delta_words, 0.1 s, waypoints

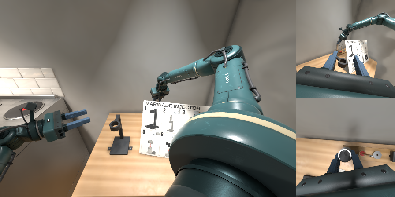R 62 417 656, -13 91 40, 95 0 31, 33. L -254 293 340, 80 8 59, 60 0 -80, 50. Base. Head -49 32. Camera 1354, 0 52 85, 100 0 0

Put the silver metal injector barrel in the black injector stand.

R left 37 up 136 near 40 ccw 12 close 33 L right 0 tipnear 1 B500500500 E503500
